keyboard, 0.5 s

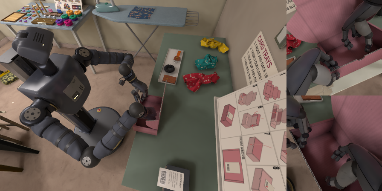R -28 755 361, -30 95 12, 92 25 30, 51, tips 15 14 124, 23 79 125, 6 80 125, -10 40 66, -21 39 60. L -57 740 473, -6 96 -29, -97 1 24, 2, tips 15 -37 124, 23 -54 125, 6 -55 124, -10 -42 56, -22 -42 51. Base. Camera 1605, -5 83 56, 100 6 0

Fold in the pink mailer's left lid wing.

R> d1 f33 L> d3 r27 w9 z18 thumb 0 9 0 index 0 -11 0 middle 0 -10 1 ring 0 2 6 little 1 3 6
